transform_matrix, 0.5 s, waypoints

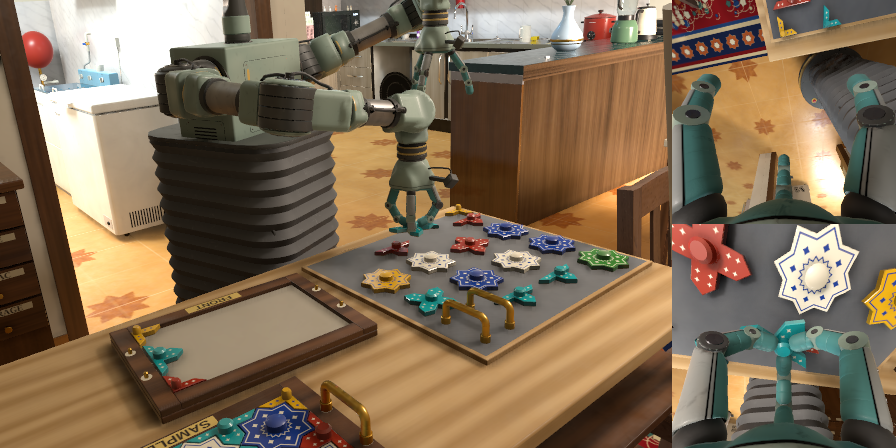R 504 -65 64, 0 0 -100, -62 -78 0, 15, tips 0 -16 131, 13 7 131, -13 7 131. L 420 244 299, 0 0 -100, 0 -100 0, 142, tips 0 82 147, 71 -41 147, -71 -41 147. Base. Camera 1006 -1123 507, -51 79 -34, 85 53 -6
right matrix: 0.781 -0.624 0.001 0.504 -0.624 -0.781 0.002 -0.065 -0.001 -0.003 -1.000 0.064; gripper: 0.015; thumb: 0.000 -0.016 0.131; index: 0.013 0.007 0.131; middle: -0.013 0.007 0.131
left matrix: 1.000 0.002 -0.002 0.420 0.002 -1.000 -0.002 0.244 -0.002 0.002 -1.000 0.299; gripper: 0.142; thumb: 0.000 0.082 0.147; index: 0.071 -0.041 0.147; middle: -0.071 -0.041 0.147
base: 0.000 0.000 0.000

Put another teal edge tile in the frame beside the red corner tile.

right matrix: 0.090 -0.996 -0.002 0.490 -0.996 -0.090 -0.004 -0.208 0.004 0.002 -1.000 0.063; gripper: 0.000; thumb: 0.000 -0.012 0.129; index: 0.007 0.004 0.127; middle: -0.006 0.003 0.127
left matrix: 1.000 0.003 -0.002 0.420 0.003 -1.000 0.000 0.245 -0.002 0.000 -1.000 0.299
